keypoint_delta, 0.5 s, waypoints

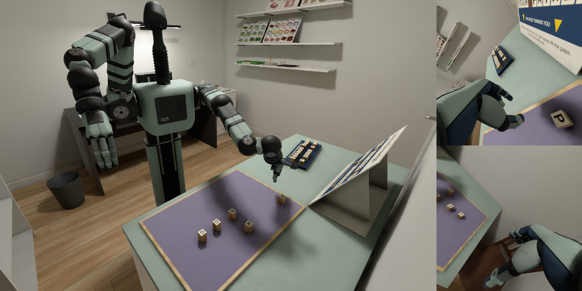R -283 259 463, 0 100 0, 52 0 -85, 81, tips 13 -10 103, 18 89 104, 3 90 105, -11 90 102. L 230 474 664, 1 100 0, -52 0 -86, 20, tips 12 -17 104, 12 -62 105, 6 -37 62, -8 -34 55. Base. Camera 561, 0 45 89, 100 1 0

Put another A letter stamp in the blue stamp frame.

R501500499 L500501501498500496503500503t500499500i500501500m500500499r500500500 B533444448
